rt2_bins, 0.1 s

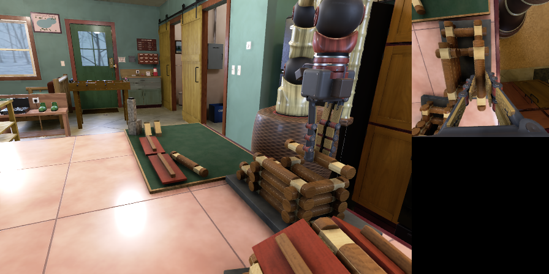R 542 322 140, 0 0 -100, -92 38 0, 24. Camera 1075 524 331, -66 -69 -30, -73 68 1

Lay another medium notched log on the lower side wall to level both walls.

0 128 128 128 128 128 128 255
